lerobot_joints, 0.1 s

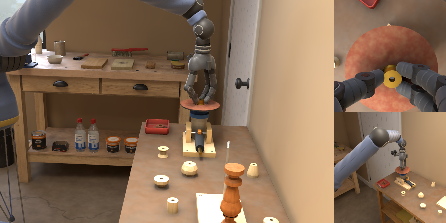R joints 0 130 -27 92 -61 38 113, 486 -890 1051, 1 0 -100, 93 -36 1, 16, tips 0 -19 176, 15 18 178, -15 19 178. Torso joints 578. Base. Camera -795 -1697 1504, 76 57 -32, 61 -79 4
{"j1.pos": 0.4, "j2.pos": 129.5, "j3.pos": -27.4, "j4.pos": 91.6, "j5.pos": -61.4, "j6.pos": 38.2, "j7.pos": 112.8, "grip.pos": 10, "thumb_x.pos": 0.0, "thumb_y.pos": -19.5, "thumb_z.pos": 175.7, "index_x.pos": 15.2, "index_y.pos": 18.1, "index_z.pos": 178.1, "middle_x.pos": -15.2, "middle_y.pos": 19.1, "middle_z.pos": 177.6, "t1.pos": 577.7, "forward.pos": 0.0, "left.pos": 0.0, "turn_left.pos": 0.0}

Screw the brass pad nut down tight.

{"j1.pos": 0.7, "j2.pos": 128.8, "j3.pos": -26.6, "j4.pos": 91.3, "j5.pos": -62.8, "j6.pos": 37.7, "j7.pos": 117.7, "grip.pos": 0, "thumb_x.pos": 0.0, "thumb_y.pos": 8.5, "thumb_z.pos": 161.7, "index_x.pos": 15.2, "index_y.pos": -5.9, "index_z.pos": 167.1, "middle_x.pos": -15.2, "middle_y.pos": -4.9, "middle_z.pos": 167.6, "t1.pos": 577.7, "forward.pos": 0.0, "left.pos": 0.0, "turn_left.pos": 0.0}
